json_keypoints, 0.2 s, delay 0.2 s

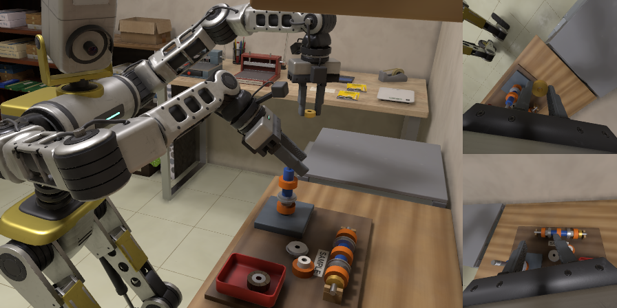R 556 -40 205, 75 16 -65, 21 -98 0, 53. L 537 199 234, 0 0 -100, 90 44 0, 29. Base. Camera 648 -786 554, -27 87 -41, 95 31 2
{"right": {"points": [466.0, -58.9, 282.6, 548.0, -4.2, 205.1, 563.3, -75.8, 205.2]}, "left": {"points": [536.8, 198.6, 354.4, 559.1, 209.4, 234.5, 515.2, 187.9, 234.4]}, "base": [0.0, 0.0, 0.000]}

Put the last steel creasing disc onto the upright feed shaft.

{"right": {"points": [465.3, -72.9, 202.0, 547.4, -18.2, 124.5, 562.7, -89.7, 124.6]}, "left": {"points": [536.8, 198.3, 354.7, 546.2, 202.9, 234.7, 528.2, 194.0, 234.6]}, "base": [-0.1, 0.0, 0.000]}
